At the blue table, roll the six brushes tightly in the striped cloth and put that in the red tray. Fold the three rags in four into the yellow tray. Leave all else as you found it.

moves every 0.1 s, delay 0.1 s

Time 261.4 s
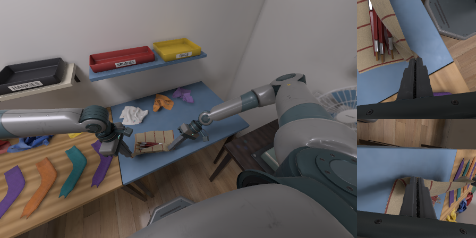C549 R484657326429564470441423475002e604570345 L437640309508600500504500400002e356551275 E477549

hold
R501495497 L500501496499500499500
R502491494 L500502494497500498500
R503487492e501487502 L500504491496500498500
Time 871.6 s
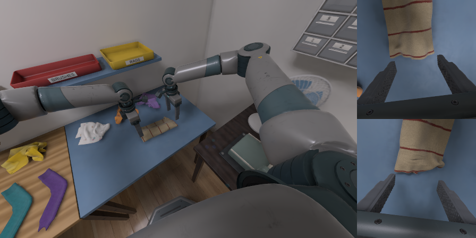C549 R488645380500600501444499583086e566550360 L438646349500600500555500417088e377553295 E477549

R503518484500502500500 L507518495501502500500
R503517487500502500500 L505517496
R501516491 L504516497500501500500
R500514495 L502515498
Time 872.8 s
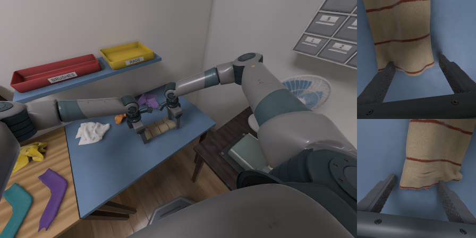C549 R489661374500600501447499584086e565558360 L441661347500600500553500415090e380563296 E477549

hold
R500499499
hold
L500499499500500500497
R500500499 L500500499
R499502499500500500496 L500502499500500500495
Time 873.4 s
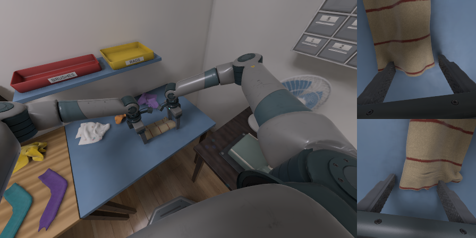C549 R489661374500600501447499585086e565558360 L441662347500600500553500415087e380564296 E477549

R499503498 L500503499
R499502498
L500501499
hold
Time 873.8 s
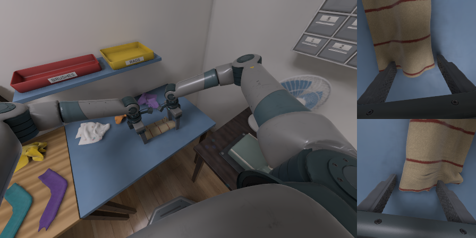C549 R489663374500600501447499585082e564559360 L441663348500600500553500415084e380565296 E477549

R500499499500500500495 L500499499500500500496
L500499499
R500499499500500500495 L500499499500500500494
hold
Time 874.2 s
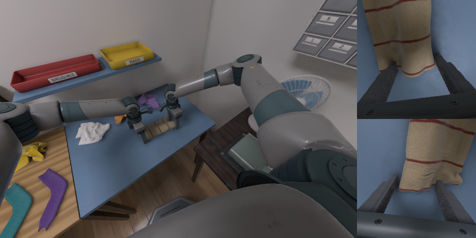C549 R489663374500600501447499584072e564559360 L441663348500600500553500415074e380565296 E477549

R500499499
hold
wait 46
R500499499500500500493 L500499499501500500492
hold
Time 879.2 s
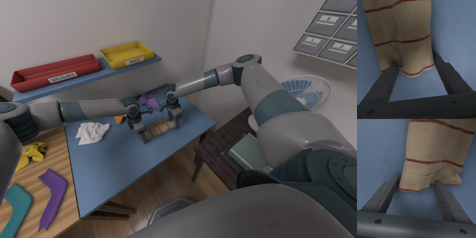C549 R489663374500600501447499584072e564559360 L441663348500600500553500415074e380565297 E477549

hold
hold
R500499499500500500493 L499499498500500500493
hold
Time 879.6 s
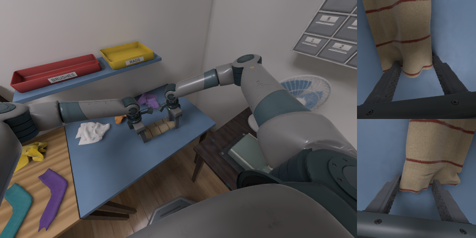C549 R489663374500600501447499584058e564559360 L441663348500600501553500415059e380565296 E477549

hold
L500499499
R500499499500500500493 L500499499500500500494
hold
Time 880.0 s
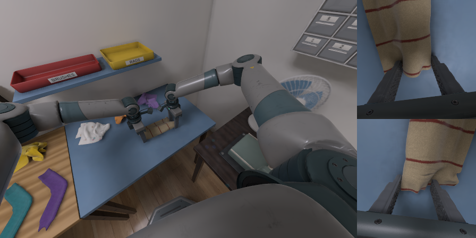C549 R489663374500600501447499584051e565559360 L441663347500600500553500415053e380565296 E477549

hold
hold
R500499499500500500495 L500499499500500500494
hold
hold
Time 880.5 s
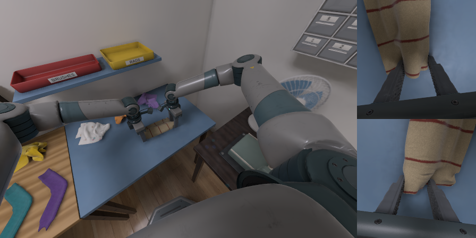C549 R489663374499600500446499584046e565559360 L441663347500600500553500415047e380565296 E477549

hold
R500499499501500500496 L500499499500500500495
hold
hold
hold
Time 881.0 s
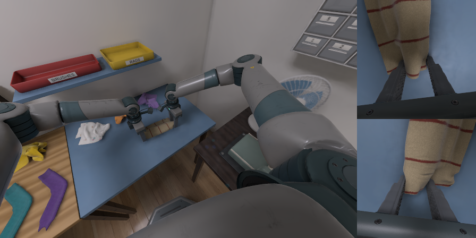C549 R489663374499600501447499584043e565559360 L441663347500600500553500415042e380565296 E477549

R499499498500500500497 L500499499500500500497
hold
hold
R500499499
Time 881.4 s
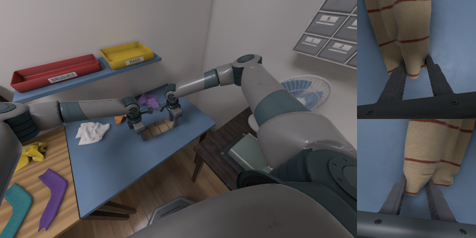C549 R489663374499600501447499584040e565559360 L441663347500600500553500415039e380565296 E477549

hold
hold
R500499499500500500496 L500499499500500500496
hold
hold
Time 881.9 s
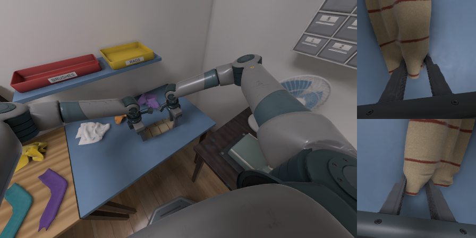C549 R489663374499600501447499584035e565559360 L441663348500600500553500415035e380565297 E477549

hold
R500499499500500500494 L500500499500500500494
R500499498
hold
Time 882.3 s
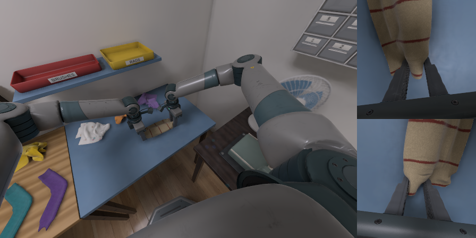C549 R489663374499600501447499584030e565559360 L441663348500600500553500415029e380565297 E477549

L500499499
hold
R500499499500500499492 L500499499501500500493
hold
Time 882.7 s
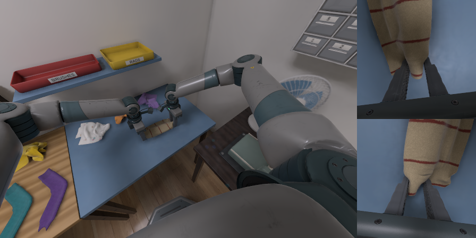C549 R489663374499600501447499585022e565559360 L441663348500600500553500415022e380565297 E477549

hold
hold
R500499499500500500490 L500499499500500500490
R500499499500500500490 L500499499500500500490
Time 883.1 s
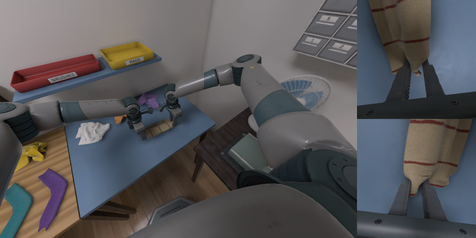C549 R489663374500600501447499585013e564559360 L441663348500600501553500415013e380565296 E477549

R500499498500500500494 L500499499500500500493
R500499498500500500494 L500499499500500500493
hold
hold
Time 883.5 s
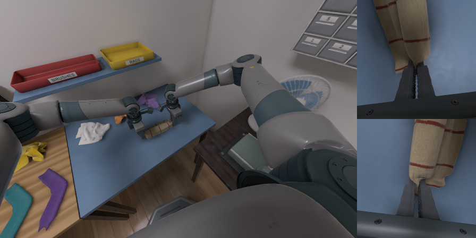C549 R489663374500600501447499585007e564559360 L441663348500600500553500415005e380564297 E477549

hold
hold
hold
hold
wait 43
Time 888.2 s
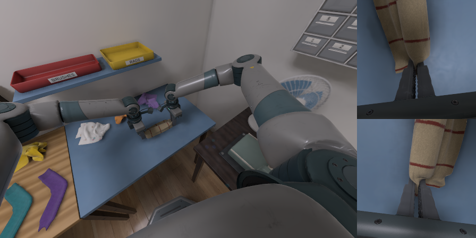C549 R489663374500600501447499585007e564559360 L441663348500600500553500415005e380564297 E477549

hold
R500498499 L500498499
R500496499 L500497499
R500494499 L499495499
R500493499 L499494499
R499493499 L500493499
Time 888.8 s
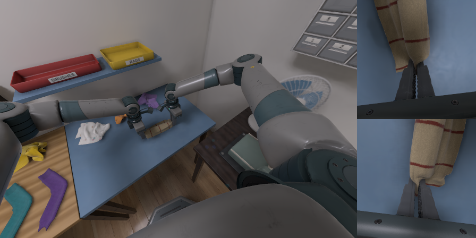C549 R489662374500600501447499585007e565559360 L441662348500600500553500415004e380564296 E477549

R499492499 L500492499
R500491499 L500491499
R500489498 L500489499
R500487498e501493500 L500487498
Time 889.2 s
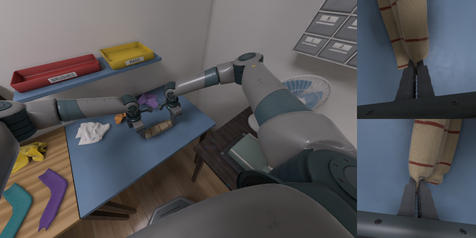C549 R489659374500600501447499585005e565558360 L441660348500600500553500415004e380563296 E477549

R500486499e499491501 L500486498
R500485499 L500485499e500491501
R500486499 L500487499e499491500
R500486499 L500486500
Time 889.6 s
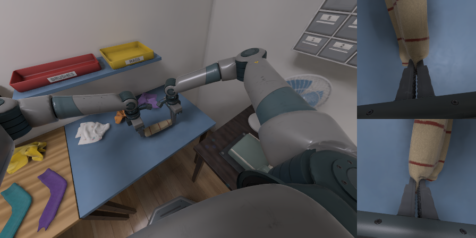C549 R489654374500600501447499584005e566553360 L441654347500600500553500415004e379559296 E477549

R500491499 L500491498
R500494499
hold
hold
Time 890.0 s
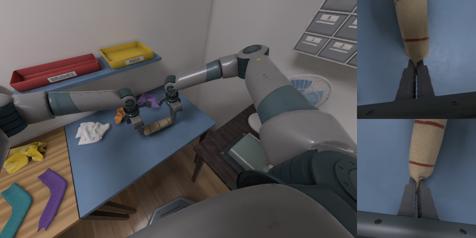C549 R489651374500600501447499584005e566551360 L441651348500600500553500415004e378557296 E477549

hold
hold
hold
R500494499501500501500 L500494499
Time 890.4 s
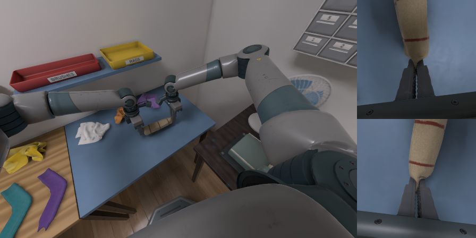C549 R489651374500600501447499584005e566551360 L441651348500600500553500415004e379557296 E477549

R499489498 L499489499501500500500
R499484498502500501500 L499484499502500501500
R499482497502500501500 L498482499
R498480498502500501500 L498480499502501501500
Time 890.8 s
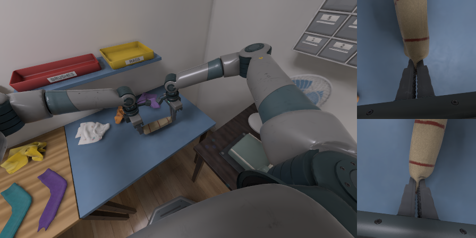C549 R489648374499600502447498585005e567550360 L441648347499600501553501415004e378555296 E477549

R498478498502501502500 L498478499502501501500
R498477498503501502500 L498477499503501502500
R499476497 L497476499503500502500
R499476498503500501500 L497476498503500502500e498484498
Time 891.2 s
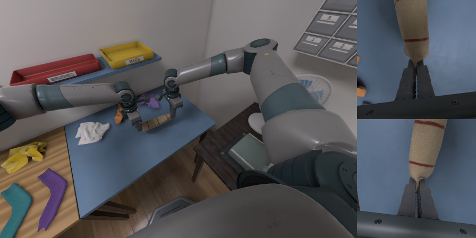C549 R488641373497600505447494585005e570546359 L440641348498600504552505415004e377550295 E477549

R498475498503501502500 L497476499503501502500e499482498
R497476498503501502500 L497476499503501502500
R497476497503501502500 L496476499503501502500
R496474498504501502500 L495474499503501502500
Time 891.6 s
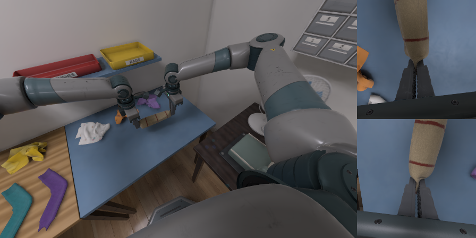C549 R488633373495600508448490585005e572542358 L439633348495600508551509415004e376544294 E477549

R495474498504501502500 L495474499504501502500
R494473498504501502500 L494473499504501502500
R494472497504501503500e499486498 L493472499505501503500
R494472497505501503500e501483497 L492472499505501503500
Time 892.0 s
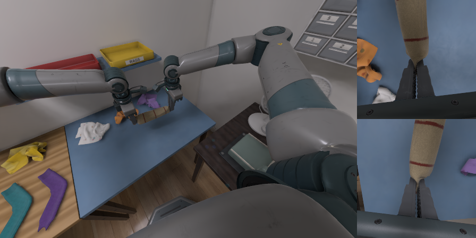C549 R486623373492599513450485585004e573537358 L438624348493599513550515415004e374538292 E477549

R494471497505501503500 L493471500505501503500
R493471497505501503500 L492471500505501503500
R492470498505502503500 L491470500505502503500
R492470498506502503500 L491470500505502503500e495480490
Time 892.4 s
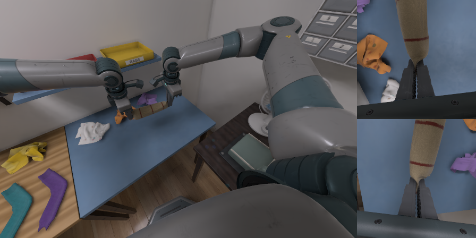C549 R484613372489597519452478585004e574531356 L435614348489598519548522415004e373531289 E477549

R492470497506501503500 L491470500505502503500
R492469497506501503500 L491470500505501503500
R492470497505501503500 L491470500506501503500
R492470498505502503500 L490470500506501503500
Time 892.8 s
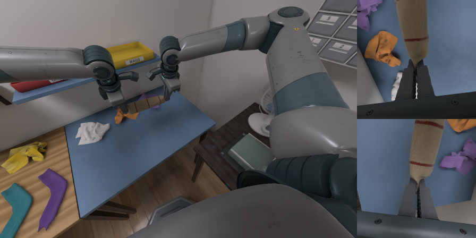C549 R481603372486595527454470584004e574526355 L432603349486596526545529416004e371524285 E477549

R492470498505502503500 L491470500505501503500
R492471497505501503500e496484496 L491471500505501503500
R493471498505501502500 L492471501505501503500
R493472498505501502500 L492472501505501503500
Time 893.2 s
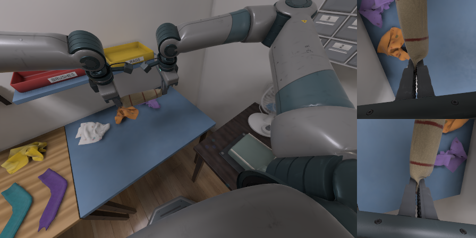C549 R478592371483593533457463582004e573520354 L428593349483593532543536417004e369518281 E477549

R493472498505501502500 L492473501505501502500
R494472499505501503500 L492473501504501502500e498486490
R494472499505501503500 L493472501504501502500
R494472500504501502500 L493471501504501502500
